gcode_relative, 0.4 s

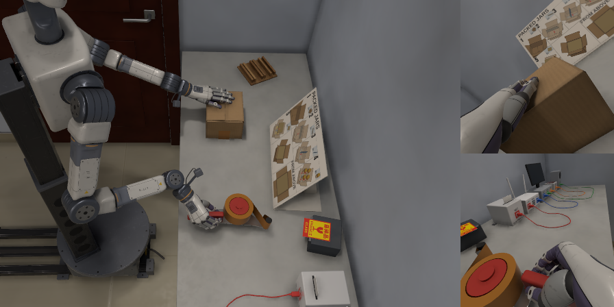R 349 -472 75, 66 -23 -72, -32 -95 1, 16, tips 17 30 124, 20 62 125, 4 60 125, -12 56 119, -24 52 107. L 597 -8 69, 33 -19 -92, -80 47 -38, 30, tips 57 -103 75, 27 -144 97, 4 -153 102, -18 -145 97, -40 -123 86. Base. Camera -99 -1089 1550, 35 46 -81, 85 -53 7

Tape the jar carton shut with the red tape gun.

T1 G91 G1 X11.8 Y14.0 Z20.1 A-10.1 B0.5 C8.2 S1.3
T1 M100 (little) 0.2 -1.6 -0.6
T2 G91 G1 X0.0 Y0.0 Z0.0 A0.0 B0.0 C0.0 S14.6
T2 M100 (thumb) -0.9 -0.3 -0.7
T2 M100 (little) 0.3 -0.6 -2.3
